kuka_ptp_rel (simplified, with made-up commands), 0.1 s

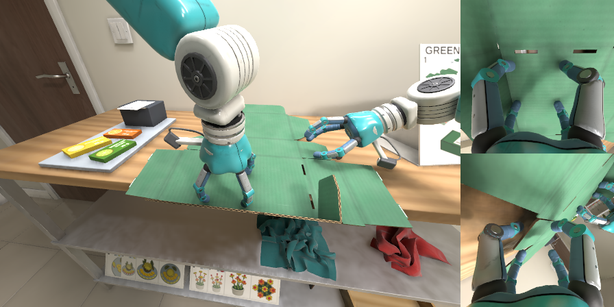R joints 53 41 -55 68 121 -58 -82, 543 -121 46, 2 83 -56, -8 56 83, 60, tips 0 -36 123, 37 0 123, 0 37 123, -37 0 123. L joints 103 27 -114 111 75 -52 -22, 393 72 17, 22 1 -97, 64 75 16, 90, tips 0 52 123, 52 0 123, 0 -52 124, -53 0 123. Torso joints 478. Base. Head 12 32. Camera 163 19 234, 83 18 -53, 21 -98 0

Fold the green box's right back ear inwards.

R: PTP_REL {A1 0.44, A2 0.28, A3 -0.02, A4 0.82, A5 -0.17, A6 0.14, A7 1.03}
R: GRIP(59.9)
L: PTP_REL {A1 -0.49, A2 0.65, A3 0.48, A4 -1.19, A5 3.09, A6 0.67, A7 -3.52}
L: GRIP(91.2)
